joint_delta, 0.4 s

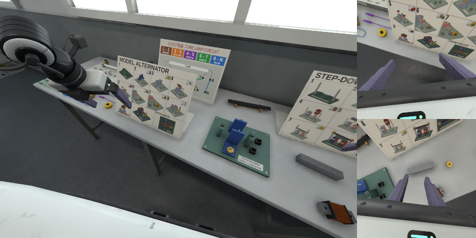R joints 127 93 -111 127 -102 93 81, 391 -445 185, 34 -18 -92, -72 -68 -14, 46. L joints 89 79 -73 130 -101 90 60, 429 342 192, 41 7 -91, 18 -98 0, 128. Torso joints 329. Base. Head 12 48. Camera 147 17 496, 65 14 -75, 21 -98 0

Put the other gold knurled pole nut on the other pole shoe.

R549560473323484553132500 L500499500500499500501500 B500500500
